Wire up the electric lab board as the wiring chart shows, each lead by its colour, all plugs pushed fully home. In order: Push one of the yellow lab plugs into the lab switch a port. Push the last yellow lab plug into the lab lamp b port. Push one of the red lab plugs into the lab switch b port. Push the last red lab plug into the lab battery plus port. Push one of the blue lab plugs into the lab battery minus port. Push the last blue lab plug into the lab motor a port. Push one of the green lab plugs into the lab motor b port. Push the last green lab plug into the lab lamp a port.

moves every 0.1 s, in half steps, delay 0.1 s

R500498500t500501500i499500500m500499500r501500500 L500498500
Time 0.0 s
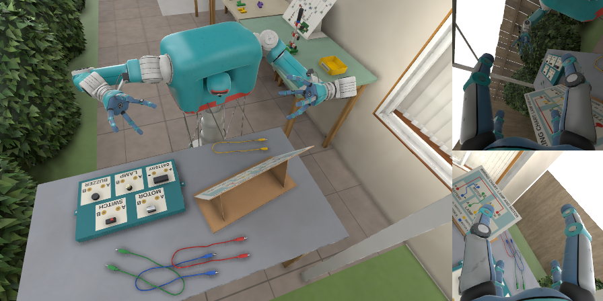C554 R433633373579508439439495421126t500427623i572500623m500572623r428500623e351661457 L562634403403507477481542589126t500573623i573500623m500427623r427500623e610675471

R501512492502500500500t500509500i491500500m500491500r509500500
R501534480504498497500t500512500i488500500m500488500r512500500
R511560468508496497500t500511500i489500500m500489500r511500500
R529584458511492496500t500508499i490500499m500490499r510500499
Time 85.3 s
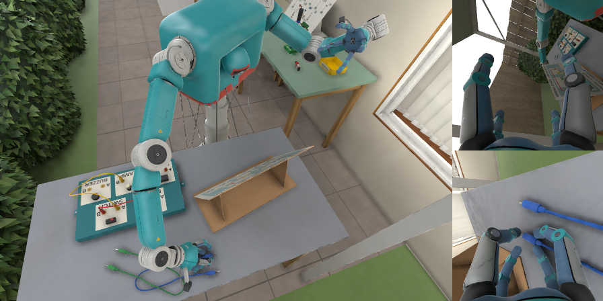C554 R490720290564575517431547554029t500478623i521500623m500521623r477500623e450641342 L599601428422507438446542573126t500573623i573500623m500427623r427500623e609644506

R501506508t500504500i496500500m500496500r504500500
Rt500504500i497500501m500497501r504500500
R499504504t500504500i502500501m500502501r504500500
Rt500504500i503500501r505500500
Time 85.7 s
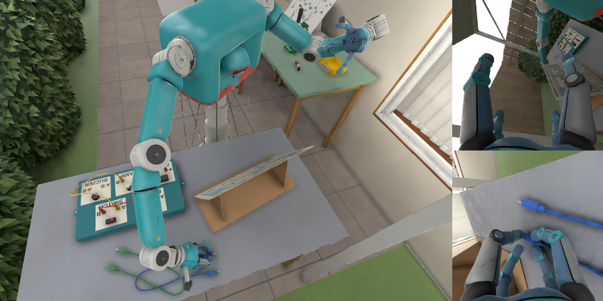C554 R491720291564575517431547554020t500482623i516500622m500516622r481500623e449641342 L599601428422507438446542573126t500573623i573500623m500427623r427500623e609644506

Rt500504500r505500500
R499506504t500504500r505500500
Rt500504500r505500500
R499506504t500504500r505500500
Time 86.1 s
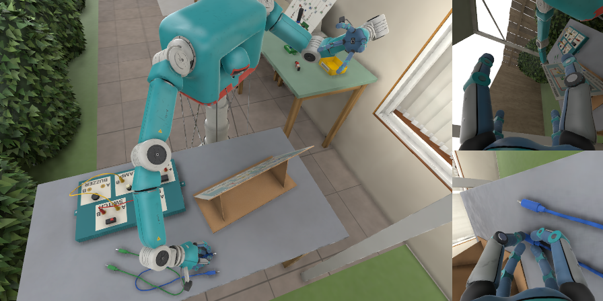C554 R491720291564575517431547554015t500487623i516500622m500516622r486500623e450641342 L599601428422507438446542573126t500573623i573500623m500427623r427500623e609644506

Rt500504500r505500500
R499508504t500504500r505500500
Rt500504500r505500500
Rt500505500r506500499
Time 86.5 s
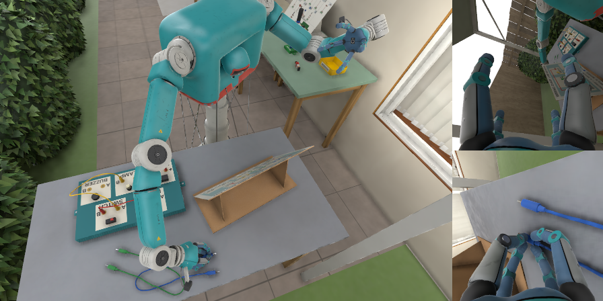C554 R491720291565574517431547554011t500491623i516500622m500516622r491500624e450642343 L599601428422507438446542573126t500573623i573500623m500427623r427500623e609644506

Rt500505500r505500499
R499506504t500505496i494500498m500494498r510500494
R499492504t500515489i481500489m500481489r523500483
R499474504t500523480i470500478m500470478r534500469
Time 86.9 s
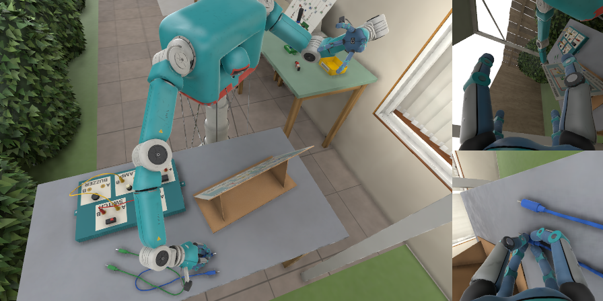C554 R491720291564575517431547554008t500494624i516500622m500516622r493500624e450642343 L599601428422507438446542573126t500573623i573500623m500427623r427500623e609644506

R493446507t500521483i472500480m500472480r531500472
R487426518502502498500t500515489i479500487m500479487r525500480
R471410535519512495500
R458404552539524491500
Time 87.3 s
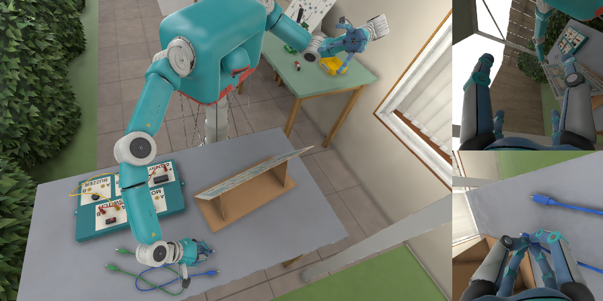C554 R489711293565574517431547555002t500497621i513500621m500513621r495500623e439629340 L599601428422507438446542573126t500573623i573500623m500427623r427500623e609644506

R448408564551532487500t500516488i476500484m500476484r528500476e432416516
R443418571558536486500t500518486i473500481m500473481r531500473
R440430575563540487500t500520484i471500478m500471478r533500469
R438440577567542491500
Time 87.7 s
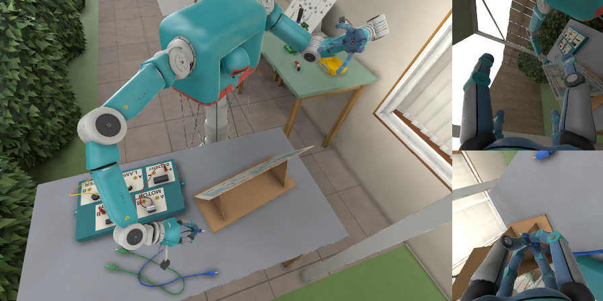C554 R480692306575561525450528582003t500497621i513500621m500513621r495500623e424611344 L599601428422507438446542573126t500573623i573500623m500427623r427500623e609645506

R438450577570544492500
R438456577572546492500
R438462577574548492500
R440466575576548493500t500518487i473500481m500474481r531500473
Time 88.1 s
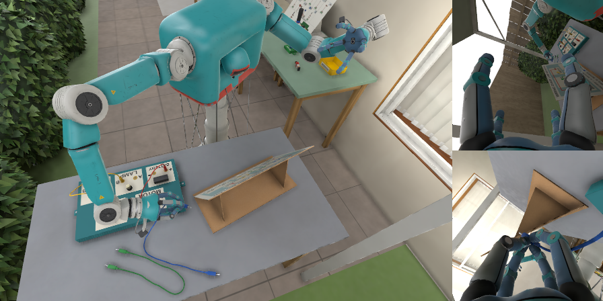C554 R465680324589541522487477596002t500497620i513500621m500513621r495500623e415595352 L599601428422507438446542573126t500573623i573500623m500427623r427500623e609645506

R442472575576550495500t500517488i475500483m500475483r529500475
R443476572576552495500t500515490i478500486m500478486r527500479
R445480572579554497500t500513491i479500487m500479487r525500480
R447484570579556497500
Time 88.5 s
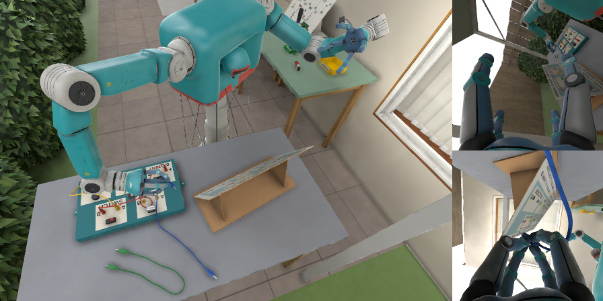C554 R454674338595530508515433573002t500497621i513500621m500513621r494500623e413589355 L599601428422507438446542573126t500573623i573500623m500427623r427500623e609645506

R451490567577558497500t500514490m500479486r526500480
R452494563575560497500
R455496560573560500500
R459500558573562500500t500515489i477500485m500477485r527500478
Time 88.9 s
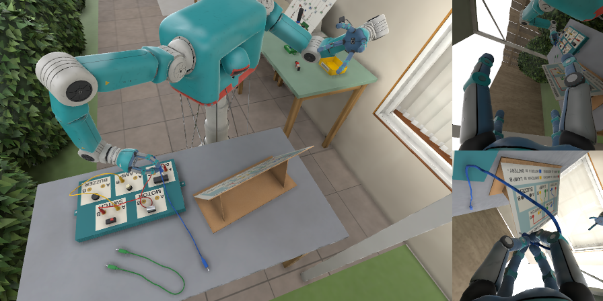C554 R444672352593530482533406513003t500497621i513500621m500513621r494500623e412586357 L599601428422507438446542573126t500573623i573500623m500427623r427500623e609645506

R460506553571564500500t500517487i474500482m500474482r530500474
R464510551567566501500t500515489i477500485m500477485r527500478
R467518546563568501500t500517487i474500482m500474482r530500474
R471526543561568504500t500519485i472500479m500472479r533500471
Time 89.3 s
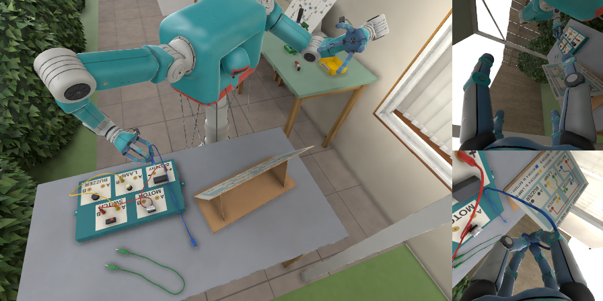C554 R435674363578547459523417450002t500497621i513500621m500513621r494500623e412585357 L599601428422507438446542573126t500573623i573500623m500427623r427500623e609645506

R474538539558568504500t500520484i470500477m500470477r534500469
R477554532552564505500
R484584523531540503500t500518486i473500480m500473480r531500472
R488606514t500514490i477500485m500477485r527500478
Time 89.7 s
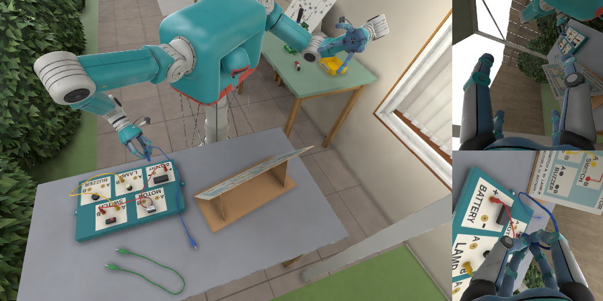C554 R429683371552569449489446416002t500497620i513500621m500513621r494500623e410587357 L599601428422507438446542573126t500573623i573500623m500427623r427500623e609645506

R493596507
R498566502500500502500t500517488i474500482m500474482r530500475e491570497
R502532500500500502500t500519485i472500478m500472478r533500470e501536496
Rt500518486i473500480m500473480r531500472
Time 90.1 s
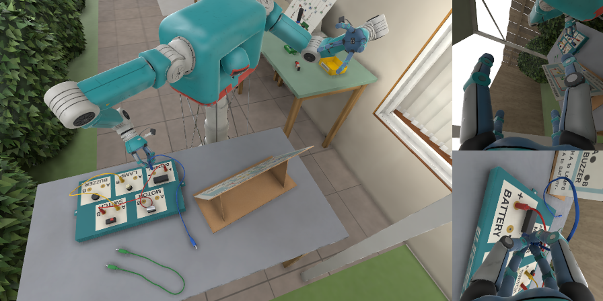C554 R427703374549571449484450415002t500497621i513500621m500513621r494500623e406607356 L599601428422507438446542573126t500573623i573500623m500427623r427500623e609645506

Rt500513490i479500486m500479486r526500480
Rt500513491
hold
hold
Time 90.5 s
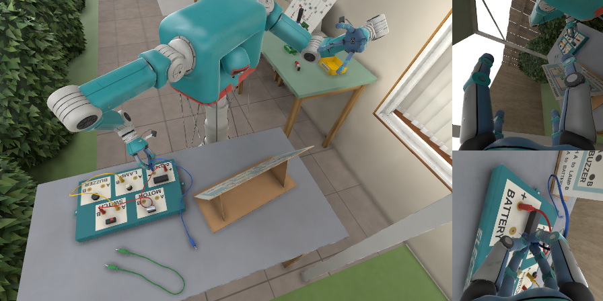C554 R427704373549571450485450415002t500497621i513500621m500513621r494500623e406608356 L599601428422507438446542573126t500573623i573500623m500427623r427500623e609644506

hold
hold
hold
hold
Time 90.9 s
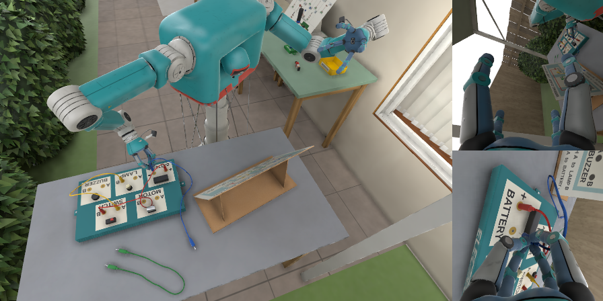C554 R427704373549571450485450415002t500497621i513500621m500513621r494500623e406608356 L599601428422507438446542573126t500573623i573500623m500427623r427500623e609644506

hold
hold
hold
hold
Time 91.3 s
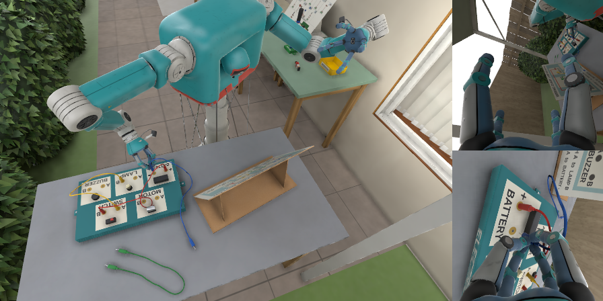C554 R427704373549571450485450415002t500497621i513500621m500513621r494500623e406608356 L599601428422507438446542573126t500573623i573500623m500427623r427500623e609644506

R497506505
R495514509498500502500
R497512509
R497506505
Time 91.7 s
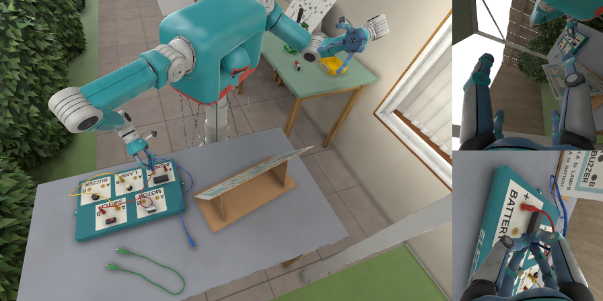C554 R427706374548571449485450415002t500497621i513500621m500513621r494500623e405611356 L599601428422507438446542573126t500573623i573500623m500427623r427500623e609644506

R498504500500500502500
R498504498
R499504496
R499504496
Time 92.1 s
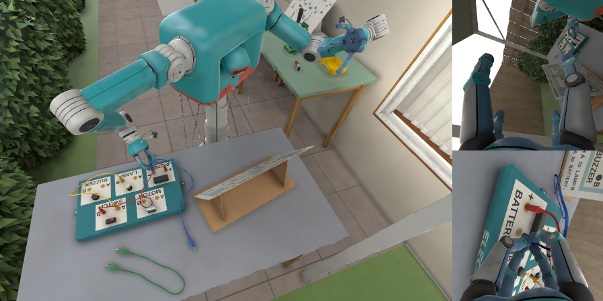C554 R426707374547572449486449415002t500497621i513500621m500513621r494500623e405612356 L599601428422507438446542573126t500573623i573500623m500427623r427500623e609644506

R500504498
R500504500
R498504500
R498504500t500516488i476500483m500476483r529500476
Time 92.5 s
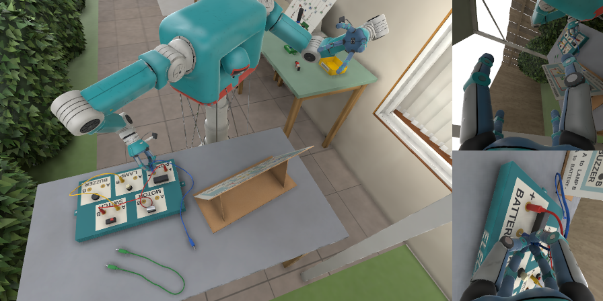C554 R426708374548572449486449415002t500497621i513500621m500513621r494500623e405613356 L599601428422507438446542573126t500573623i573500623m500427623r427500623e609644506

R500504500t500518486i473500480m500473480r532500472
Rt500520484i470500477m500470477r534500468
hold
hold
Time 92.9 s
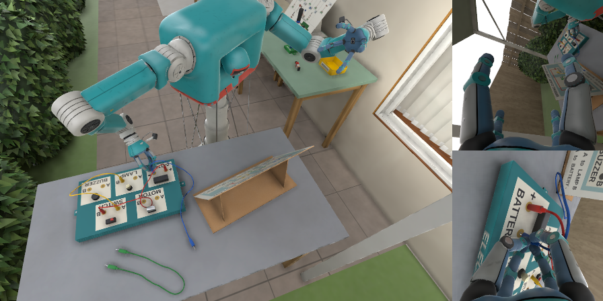C554 R426709374548572449486449415002t500497620i513500621m500513621r494500623e405613356 L599601428422507438446542573126t500573623i573500623m500427623r427500623e609644506

R498506502
R498512502
R500514500
R498514500500500502500
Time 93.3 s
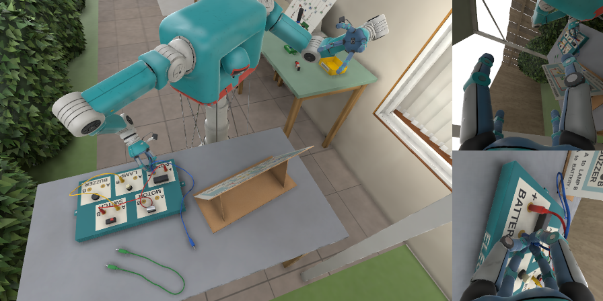C554 R427710374548572449485449415002t500497620i513500621m500513621r494500623e405615356 L599601428422507438446542573126t500573623i573500623m500427623r427500623e609644506

R498516500
R498518500
hold
R498510500
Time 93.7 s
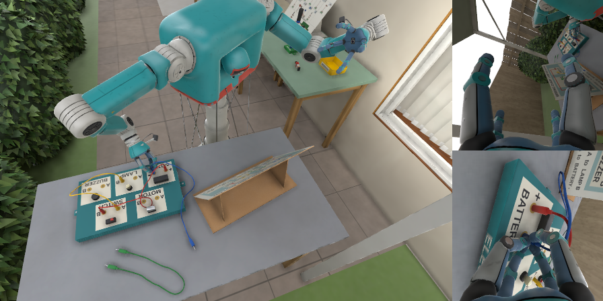C554 R427711374548571448486448416002t500498620i513500621m500513621r494500623e405616357 L599601428422507438446542573126t500573623i573500623m500427623r427500623e609644506

hold
hold
R498504500t500513491i479500487m500479487r524500482
R498500500t500503498i495500498m500494498r507500497
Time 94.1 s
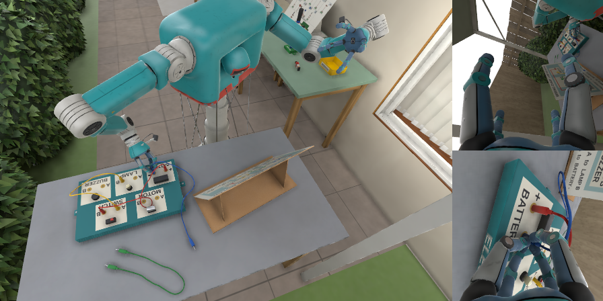C554 R427711374548571448486448416002t500498620i513500621m500513621r494500623e405616357 L599601428422507438446542573126t500573623i573500623m500427623r427500623e609645506

R498498500t500499500i501500500m500501500r499500500
Rt500498500i502500500m500502500r498500500
R500500500t500497500i502500500m500503500r498500499
Rt500493500i504500500m500505500r495500499
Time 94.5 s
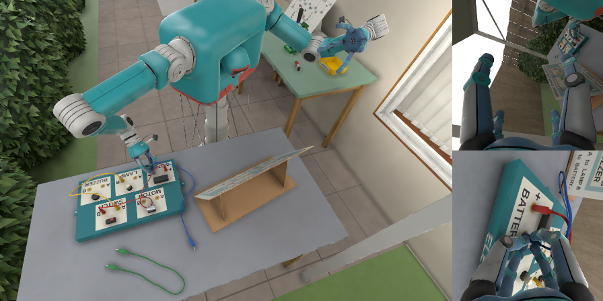C554 R426711374547572449486449415006t500495621i516500622m500515622r491500624e405616357 L599601428422507438446542573126t500573623i573500623m500427623r427500623e609645506

Rt500487501i511500501m500512501r488500499
Rt500487502i514500501m500514501
Rt500490502i509500501m500508501
Ri501500501m500501501
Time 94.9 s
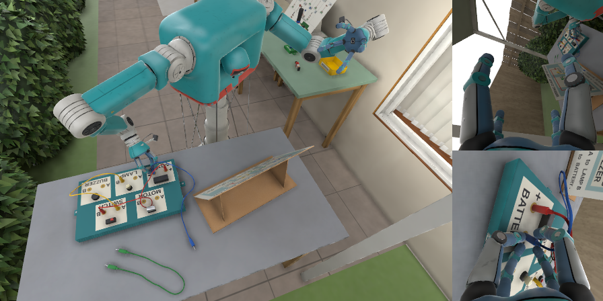C554 R426711374547572449486449415026t500484622i524500622m500524622r483500623e405616356 L599601428422507438446542573126t500573623i573500623m500427623r427500623e609644506

Ri495500500m500495500
R498498502t500495500i495500500m500496500r497500500
R495492505t500494501i497500500
R491482510t500494501
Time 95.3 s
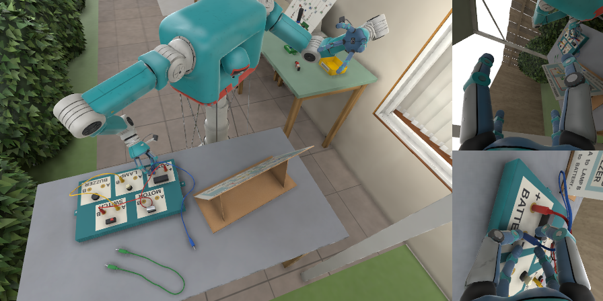C554 R426711374547572449486449415030t500481622i524500623m500524623r479500623e405616357 L599601428422507438446542573126t500573623i573500623m500427623r427500623e609644506

R483466517t500497501
R476448524t500501500
R472426529
R472410529
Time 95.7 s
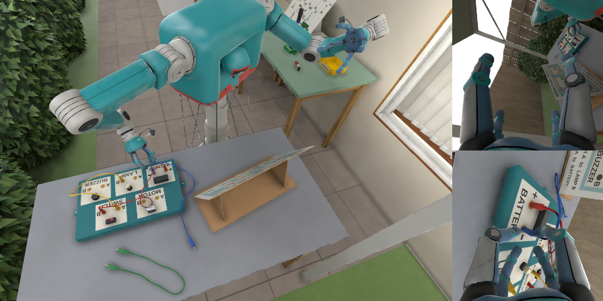C554 R423705378547572449486449415034t500475623i523500623m500523623r477500623e404611357 L599601428422507438446542573126t500573623i573500623m500427623r427500623e609644506

R478412524
R485426517
R491456508
R496484503
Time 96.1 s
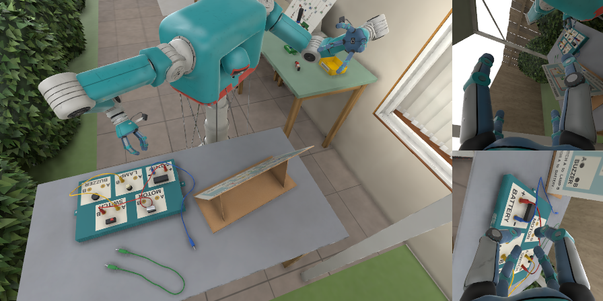C554 R419687383547572449486449415033t500477623i523500623m500523623r477500623e405599358 L599601428422507438446542573126t500573623i573500623m500427623r427500623e609644506

hold
hold
R500474500
R500450500
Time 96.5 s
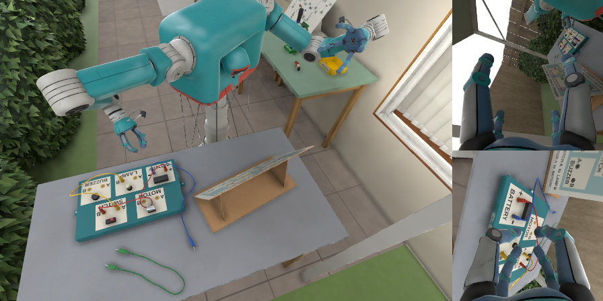C554 R418685383547572449486449415033t500477623i523500623m500523623r477500623e405597358 L599601428422507438446542573126t500573623i573500623m500427623r427500623e609644506

R498440502
R498444502
R500466500
R500488500
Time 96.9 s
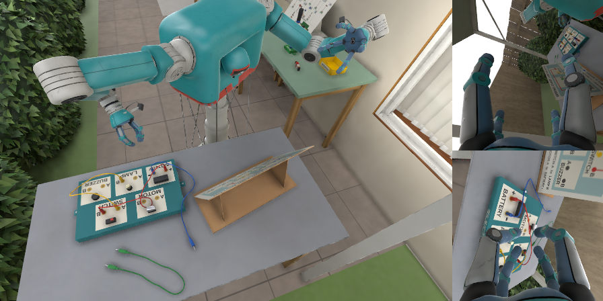C554 R418674383547572449486449415033t500477623i523500623m500523623r477500623e409587358 L599601428422507438446542573126t500573623i573500623m500427623r427500623e609644506

hold
R498498500
B499500501
B490500511
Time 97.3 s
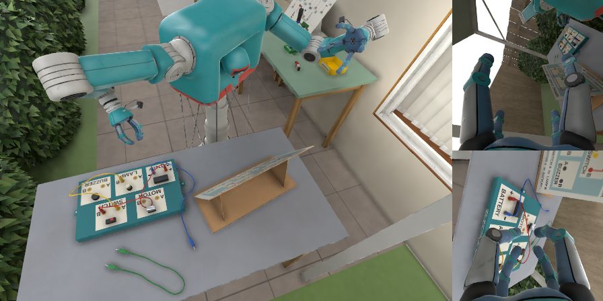C554 R418673383547572449486449415033t500477623i523500623m500523623r477500623e410586358 L599601428422507438446542573126t500573623i573500623m500427623r427500623e609644506

B476499527
L491494508 B463499543
R493498505 L490492510 B456500550
B458501552
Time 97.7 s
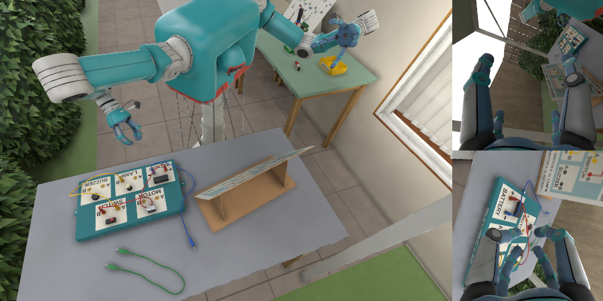C554 R416673383550572452491449414033t500477623i523500623m500523623r477500623e409586358 L594601439426507433441542569126t500573623i573500623m500427623r427500623e599645518

B469502546
B484502529
hold
R499500496 L501500492
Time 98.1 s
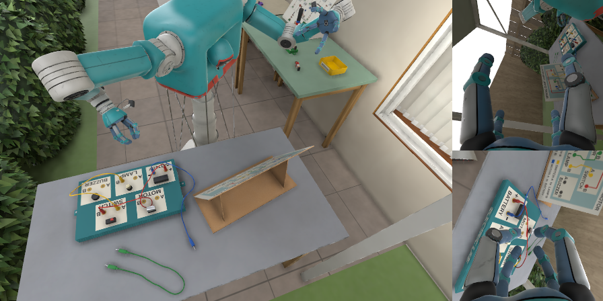C554 R415672384555572457500449414033t500477623i523500623m500523623r477500623e411586358 L586601458433507426434542563126t500573623i573500623m500427623r427500623e584645536

hold
hold
hold
L502498500
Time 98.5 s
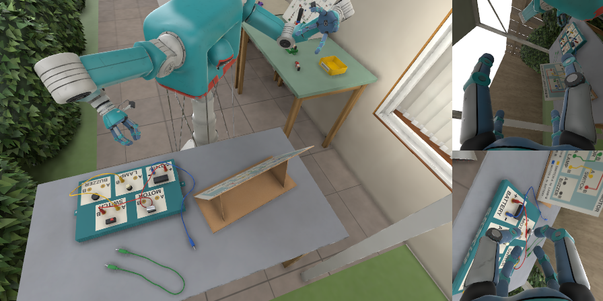C554 R416673383555572458501449414033t500477623i523500623m500523623r477500623e412586357 L586601458434507425434542562126t500573623i573500623m500427623r427500623e583645537

R502498500
hold
hold
B500500500
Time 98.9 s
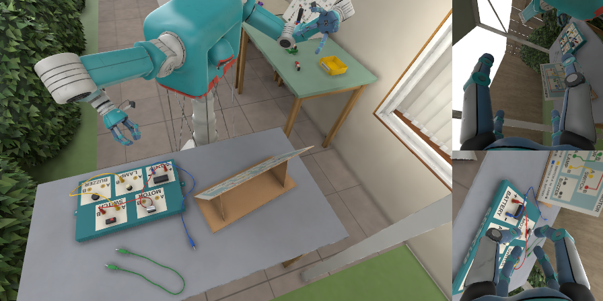C554 R416673383555572458501449414033t500477623i523500623m500523623r477500623e412586357 L586601458434507425434542562126t500573623i573500623m500427623r427500623e583644537

R500506500e500510500 L500508500e500512498
R500522500e502528498 L500524500e499528494
R498538500e500544498 L498538500e497544494
R498546500e498550498 L498546500e497550496
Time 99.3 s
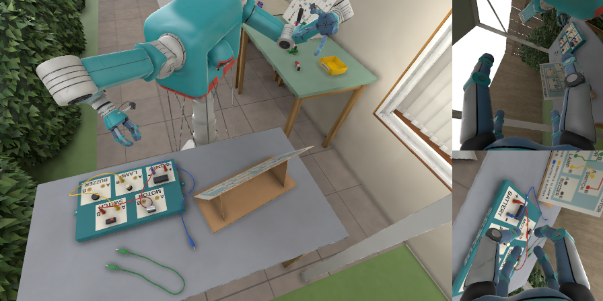C554 R416676383555572458501449414033t500477623i523500623m500523623r477500623e412591357 L586605458434507425434542562126t500573623i573500623m500427623r427500623e582650536

R500550500e498552498 L500550500e497552496
R500544502e500548498 L500544500e499548496
R500530502e506538497 L498528500e503540495
R500512500e508522499 L498510500e505522495
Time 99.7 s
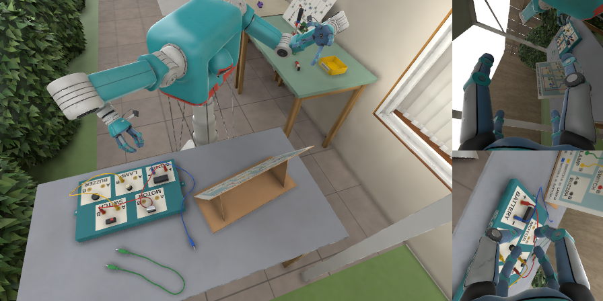C554 R416686383555572458501449414033t500477623i523500623m500523623r477500623e411600356 L586615458434507425434542562126t500573623i573500623m500427623r427500623e582658536

hold
R498498500
L498498502
hold
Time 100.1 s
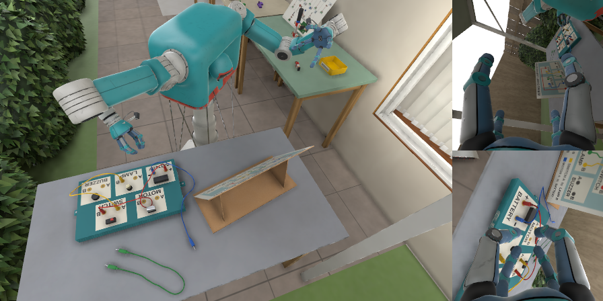C554 R416687383555572458501449414033t500477623i523500623m500523623r477500623e413602356 L586616458434507425434542562126t500573623i573500623m500427623r427500623e583661535

R500498498
R502486486504492497500
R505474467507482495500
R507470444510462488500
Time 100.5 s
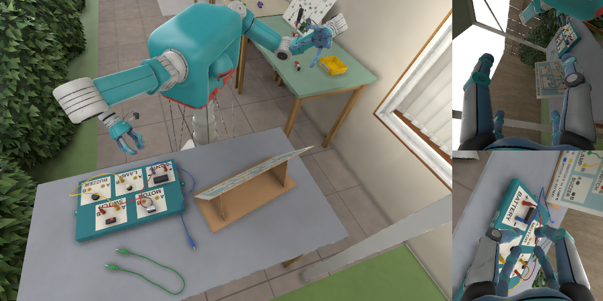C554 R416687382557572460502450413033t500477623i523500623m500523623r477500623e414600356 L586616458434507425434542562126t500573623i573500623m500427623r427500623e583661535

R504470428513442484500
R503476422512428486500
R505482424508424488500
R512486425501420492500
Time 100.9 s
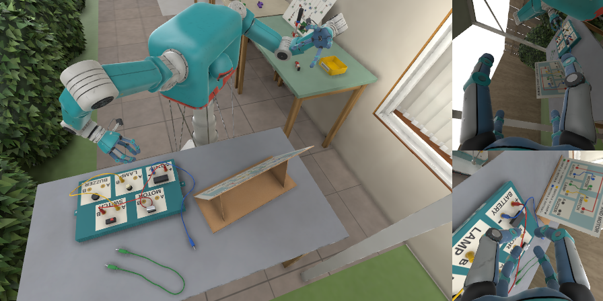C554 R417681368573568492532456416033t500477623i523500623m500523623r477500623e424590357 L586616458434507425434542562126t500573623i573500623m500427623r427500623e583661535

R516490426491418495500
R521494430481416497500e513498496
R527496433475416498500
R534500435465418500500
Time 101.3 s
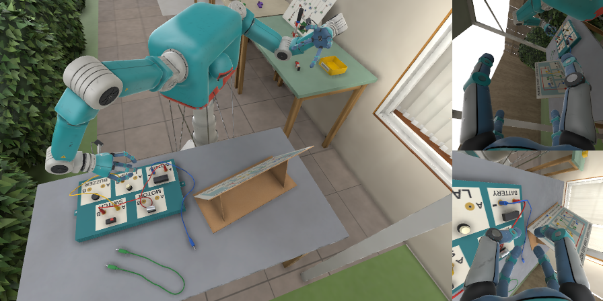C554 R421679353567566533572451451033t500477623i523500623m500523623r477500623e427589357 L586616458434507425434542562126t500573623i573500623m500427623r427500623e583661535

R538502437457420499500
R543506442451424500500
R548508445445430501500
R550510451440436502500
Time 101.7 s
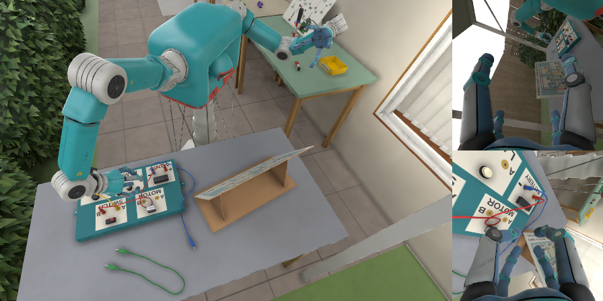C554 R429681338539581544582448524033t500477623i523500623m500523623r477500623e432583359 L586616458434507425434542562126t500573623i573500623m500427623r427500623e583661535

R553512456435440501500
R556516460433446499500
R556520462433452497500
R559524464430458496500
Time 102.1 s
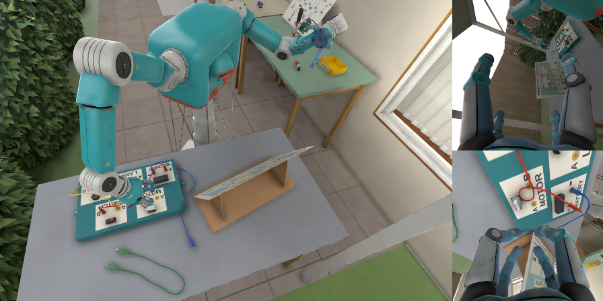C554 R439684328525595519563469571033t500477623i523500623m500523623r477500623e435577363 L586616458434507425434542562126t500573623i573500623m500427623r427500623e583661535

R559526466430464496500
R548526474442474496500
R535522482455484496500
R530520485463488496500
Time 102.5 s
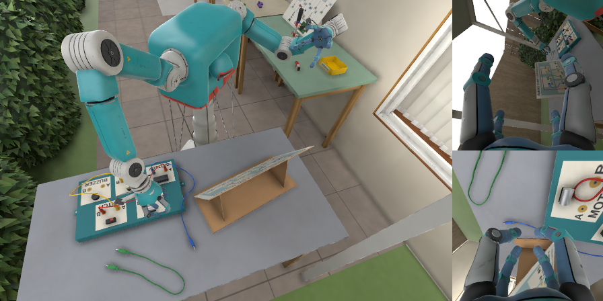C554 R452690320527594480539508592033t500477623i523500623m500523623r477500623e427576366 L586616458434507425434542562126t500573623i573500623m500427623r427500623e583661535

R530520485465488496500
R534526484465488496500
R542536485464488494500e471570472
R546538482462490492500e502566461
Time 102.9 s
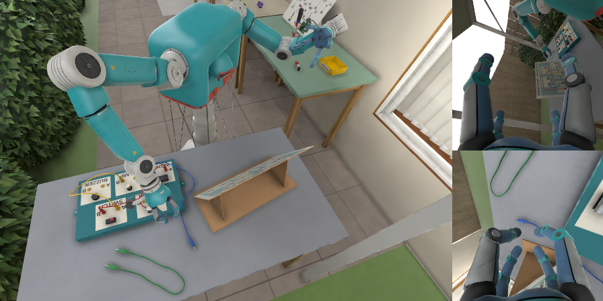C554 R459695317532585459531531590033t500477623i523500623m500523623r477500623e414587364 L586616458434507425434542562126t500573623i573500623m500427623r427500623e583661535

R544540484470492493500
R538544485
R523536490
R508516497
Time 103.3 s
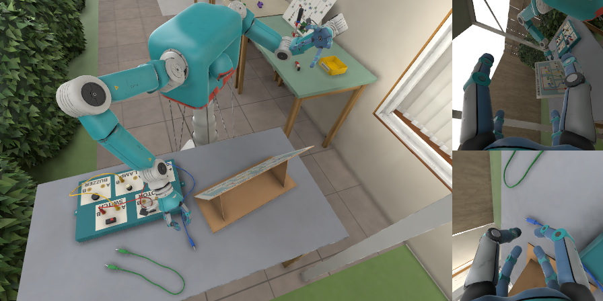C554 R468704313539574446527547584033t500477623i523500623m500523623r477500623e416600355 L586616458434507425434542562126t500573623i573500623m500427623r427500623e583661535

hold
hold
R500500498
R513514480500502500500
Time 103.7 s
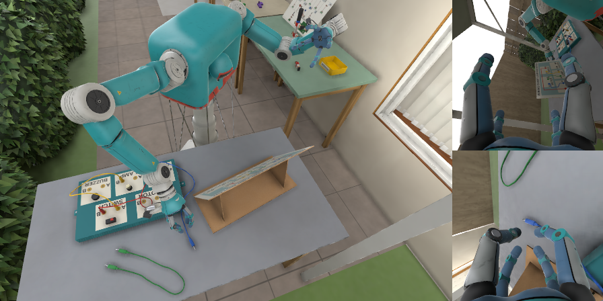C554 R469707312538574445527547584033t500477623i523500623m500523623r477500623e418603354 L586616458434507425434542562126t500573623i573500623m500427623r427500623e583661535

R524530461500504500500
R527540457500506500500
R523542466
R513534482500504500500
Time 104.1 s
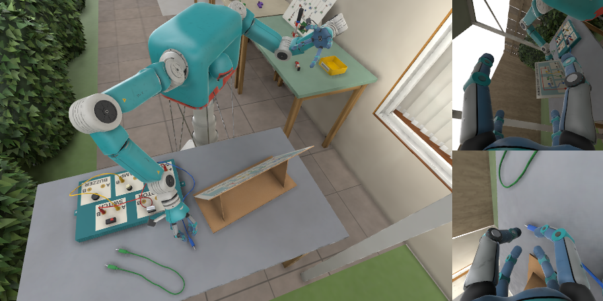C554 R473713305537575445530547583033t500477623i523500623m500523623r477500623e422609350 L586616458434507425434542562126t500573623i573500623m500427623r427500623e583661535

R505526491
R502518498
R500510500
hold
